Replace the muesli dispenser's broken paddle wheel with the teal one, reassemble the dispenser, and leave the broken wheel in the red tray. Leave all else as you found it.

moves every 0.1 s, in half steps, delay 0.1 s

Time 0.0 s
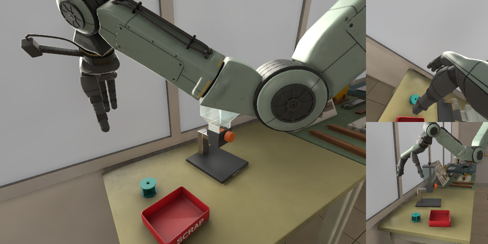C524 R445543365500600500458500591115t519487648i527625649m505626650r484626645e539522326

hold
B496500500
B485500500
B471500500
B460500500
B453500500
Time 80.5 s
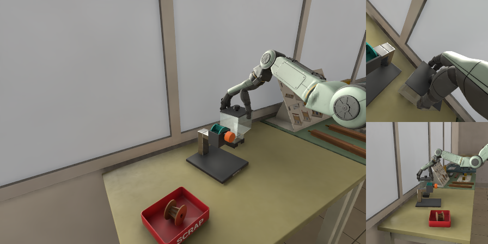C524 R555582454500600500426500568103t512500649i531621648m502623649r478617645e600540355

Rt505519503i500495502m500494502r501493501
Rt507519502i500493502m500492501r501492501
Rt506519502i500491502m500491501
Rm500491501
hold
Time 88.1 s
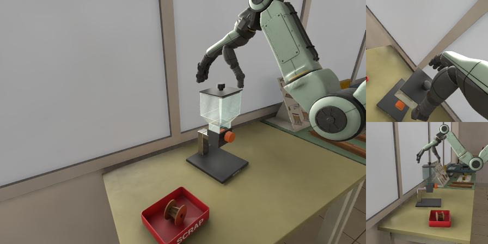C524 R528537414500600500424500565115t520478642i527635643m505635644r484636640e583541346

Rt500509506i500490506m500491506r500490505
Rt500510505i500489505m500489504r500489504
Rt500511503i500489503m500489502r500489502
Rt500511502i500488502m500489501r500490500
Rt500509500i500492499m500489500r500490500
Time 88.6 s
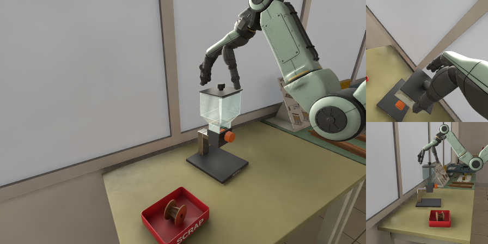C524 R528537414500600500424500565112t520489648i527619651m505622650r484622646e583541346

Rt499504500m500489500r500490500
Rt499505500m500489500r500489500
Rt500507500i500498499m500489500r500489500
Rt500510500i500494500m500495500r500495500
Rt500511500i500491500m500495500r500495500
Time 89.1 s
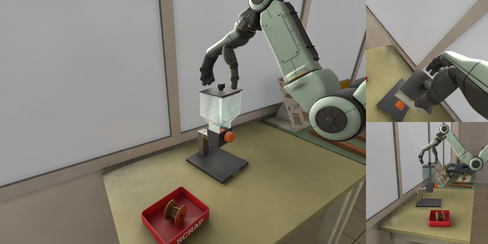C524 R528537414500600500424500565085t520502649i527609650m506603650r484603645e583541346

Rt500501500i501500500m500499500
Rt500508500i500497500m500495499
Rt500501500m500498500
Rt500504500
Ri500500499
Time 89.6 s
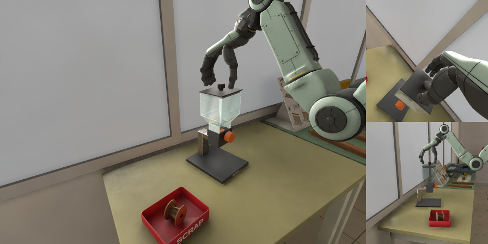C524 R528537414500600500424500565070t519511649i527602650m506599650r484600645e583541346

Rt500509500i500496500m500497500
Rt500501500i500499500m499500500
Ri500498500m500501500
Rm500502500
hold
hold
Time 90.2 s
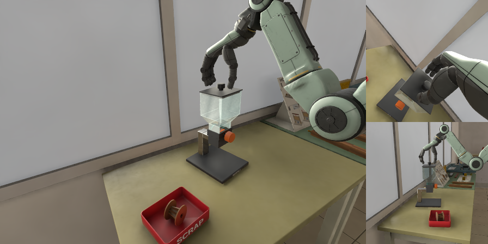C524 R528537414500600500424500565067t519513649i527600650m505600650r484600645e583541346

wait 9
R500506500
R500512500
R500514500
R500512500
R500512500
R502512500
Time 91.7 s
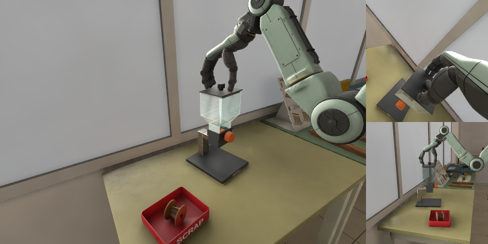C524 R528539414500600500424500565067t519513649i527600650m505600650r484600645e583542345

hold
R500512500
hold
hold
R500492500t500498500i500502500m500501500r500502500
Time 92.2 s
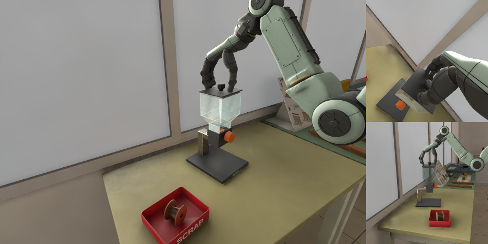C524 R528539414500600500424500565067t519513649i527600650m505600650r484600645e584542345

R500470500t500493500i500506500m499505500r500505500
R500448500t500491500i500508500m500509500r500508500
R502440500t500489500i500510500m500510500r500510500
R502444500t500490500i500510500m500511500r500511500
R500456500t500489500i500511500m500510500r500511500
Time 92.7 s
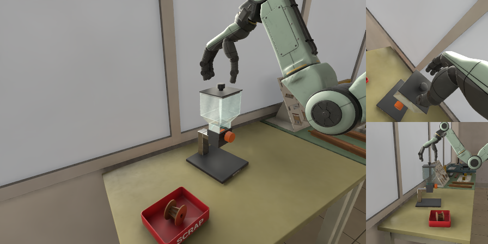C524 R528530414500600500424500565084t519504649i527608650m505608650r484608645e581538349

R498476500t500490500i500510500m500511500r500510500
Rt500490499i500509500m500511500r500511500
Rt501490497i500510497m500511498r500511498
Rt501489495i500510495m500511496r500511496
Rt500489494i500511494m500510494r500509495
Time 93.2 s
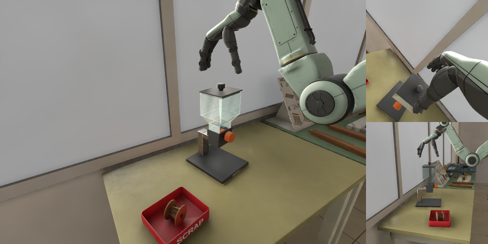C524 R528524414500600500424500565115t519487648i527625649m505625650r484626645e579534352

Ri500507496m500507496r500507496
hold
hold
Rt500499499
Rt500500499
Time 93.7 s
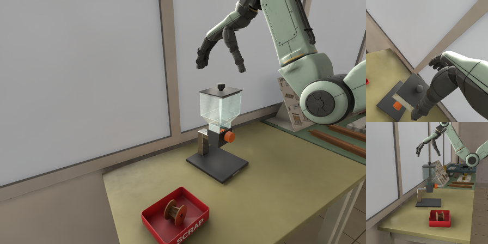C524 R528524414500600500424500565115t519477643i527635643m505636644r484636640e579534352

hold
hold
hold
hold
hold
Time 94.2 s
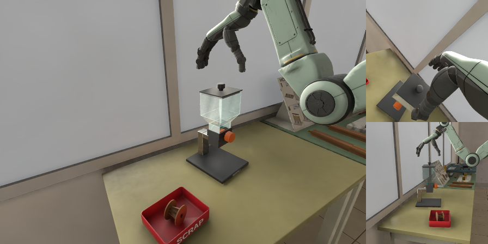C524 R528524414500600500424500565115t519477642i527635643m505636644r484636640e579534352

hold
hold
hold
hold
hold
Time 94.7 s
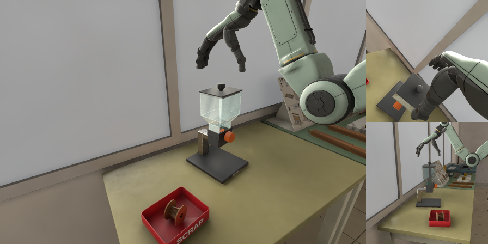C524 R528524414500600500424500565115t519477642i527635643m505636644r484636640e579534352

done
